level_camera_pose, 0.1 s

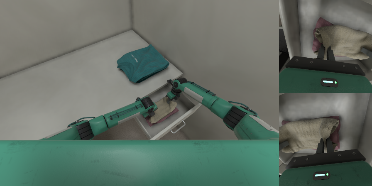R 235 840 455, -17 98 -13, 80 21 56, 10. L 80 836 349, 17 98 11, 80 -20 56, 10. Base. Head 0 57. Camera 1567, 0 84 54, 100 0 0
R559710364483598487580521556010 L520709337517598511580480556010 B500500500 E500500

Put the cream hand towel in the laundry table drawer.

R559712364483598487580521556005 L520711337517598511580479556006 E500499
